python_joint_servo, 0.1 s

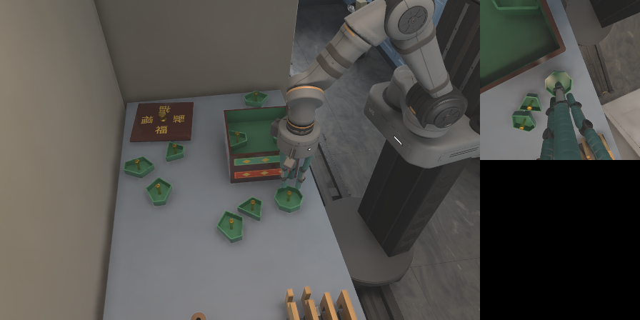R joints -63 72 28 117 -11 41 64, 455 83 91, -1 0 -100, -100 -9 1, 28. Torso joints 743. Base. Camera 792 654 856, -22 -65 -73, -95 31 0
arm.servo_j([-1.092, 1.262, 0.491, 2.039, -0.188, 0.716, 1.126])
arm.gripper.move(0.028)
torso.move(0.743)
base.move(0.000, 0.000, 0.000)

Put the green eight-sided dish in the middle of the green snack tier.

arm.servo_j([-1.108, 1.278, 0.550, 2.055, -0.149, 0.617, 1.143])
